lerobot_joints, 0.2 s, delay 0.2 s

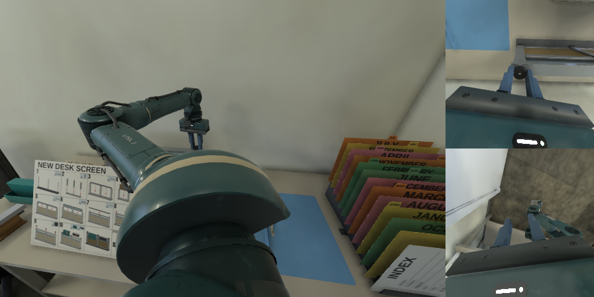R joints 103 95 -82 133 -76 106 114, 276 -371 290, 0 0 -100, -96 -28 0, 34. L joints 82 134 -83 87 96 -91 -166, 44 697 242, 1 0 -100, -87 49 -1, 25. Torso joints 414. Base. Head 80 31. Camera 46 89 586, 16 85 -51, 98 -18 0
{"right_j1.pos": 103.2, "right_j2.pos": 94.7, "right_j3.pos": -82.1, "right_j4.pos": 132.7, "right_j5.pos": -76.2, "right_j6.pos": 106.3, "right_j7.pos": 113.8, "right_grip.pos": 31, "left_j1.pos": 82.1, "left_j2.pos": 134.1, "left_j3.pos": -83.0, "left_j4.pos": 87.0, "left_j5.pos": 95.9, "left_j6.pos": -91.3, "left_j7.pos": -166.2, "left_grip.pos": 22, "t1.pos": 414.1, "forward.pos": 0.0, "left.pos": 0.0, "turn_left.pos": 0.0, "pan.pos": 79.6, "tilt.pos": 30.7}

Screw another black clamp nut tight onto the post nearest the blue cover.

{"right_j1.pos": 103.2, "right_j2.pos": 94.7, "right_j3.pos": -82.1, "right_j4.pos": 132.7, "right_j5.pos": -76.3, "right_j6.pos": 106.3, "right_j7.pos": 113.8, "right_grip.pos": 31, "left_j1.pos": 80.2, "left_j2.pos": 134.3, "left_j3.pos": -83.2, "left_j4.pos": 87.0, "left_j5.pos": 97.2, "left_j6.pos": -90.1, "left_j7.pos": -133.1, "left_grip.pos": 36, "t1.pos": 414.2, "forward.pos": 0.0, "left.pos": 0.0, "turn_left.pos": 0.0, "pan.pos": 79.6, "tilt.pos": 30.7}
